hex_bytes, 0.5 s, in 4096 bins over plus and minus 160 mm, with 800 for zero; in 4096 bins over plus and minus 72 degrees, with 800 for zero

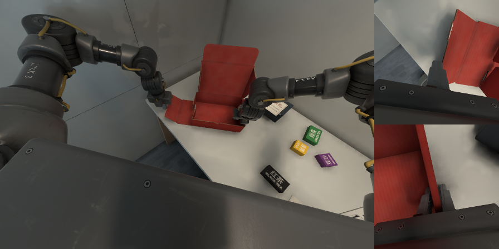R 297 577 385, 20 90 38, 97 -14 -18, 18. L -123 545 438, 7 98 16, 99 -4 -16, 0. Base. Camera 604, 0 86 51, 100 0 0

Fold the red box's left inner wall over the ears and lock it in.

800800800800800800DED8069F97E17968097EDFFF800800800
